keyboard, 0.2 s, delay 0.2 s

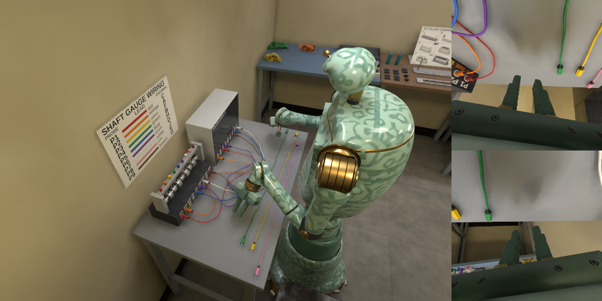R 259 929 1199, -4 77 64, -100 -2 -4, 23. L 5 930 598, -48 76 -43, 66 -1 -75, 23. Base. Camera 1014, -3 68 73, 100 5 0

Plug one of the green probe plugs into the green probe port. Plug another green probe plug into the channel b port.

R> d27 f13 w6 e8 L> d9 f13 s34 q8
